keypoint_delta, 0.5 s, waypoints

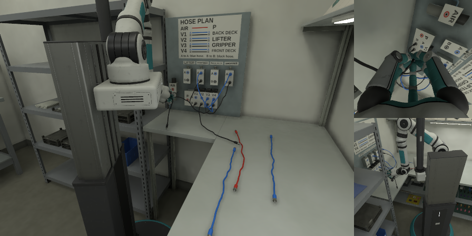R -48 342 1198, 45 49 75, 71 -70 3, 10, tips 0 -12 147, 12 -4 147, 8 11 147, -8 11 147, -12 -4 146. Base. Camera 530, -1 37 93, 100 2 0

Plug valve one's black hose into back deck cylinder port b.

R504493501511502491500521485i500500500m500500500r505489494l500512497 B500500500
